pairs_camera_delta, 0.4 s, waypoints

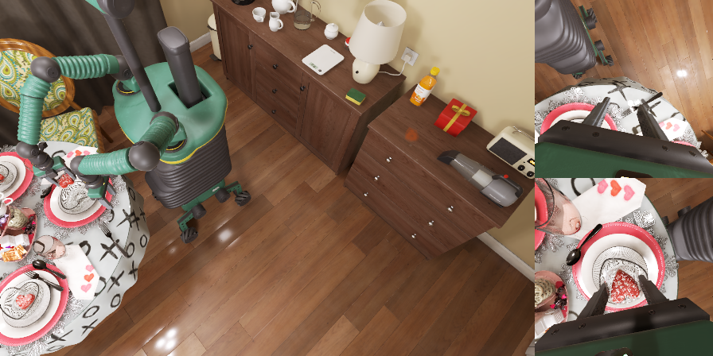R -920 8 1468, 0 45 89, 88 -43 22, 62. L -668 93 1375, -1 53 85, 6 85 -53, 58. Base. Camera 1436, 0 -46 -89

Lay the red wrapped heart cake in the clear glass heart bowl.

R: position x=-2 y=+34 z=+17 rotation rx=-0.5 ry=-0.7 rz=-0.8 grip=-1 | L: position x=+10 y=+5 z=-5 rotation rx=+0.0 ry=+0.3 rz=-0.2 | base forward=+0 left=+0 turn_left=+0.0
